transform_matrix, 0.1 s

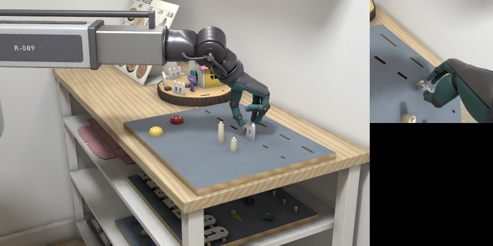R 681 -300 63, 0 0 -100, 100 -3 0, 26, tips 15 28 122, 24 68 123, 6 68 123, -8 31 78, -18 32 70. Base. Camera 16 -1266 505, 42 83 -36, 89 -46 -3
matrix: 0.030 1.000 0.000 0.681 1.000 -0.030 0.000 -0.300 0.000 0.000 -1.000 0.063; gripper: 0.026; thumb: 0.015 0.028 0.122; index: 0.024 0.068 0.123; middle: 0.006 0.068 0.123; ring: -0.008 0.031 0.078; little: -0.018 0.032 0.070
base: 0.000 0.000 0.000

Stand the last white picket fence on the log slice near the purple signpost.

matrix: 0.030 1.000 0.007 0.681 1.000 -0.030 -0.005 -0.299 -0.005 0.007 -1.000 0.051; gripper: 0.018; thumb: 0.015 0.032 0.123; index: 0.024 0.062 0.123; middle: 0.006 0.063 0.123; little: -0.018 0.032 0.071
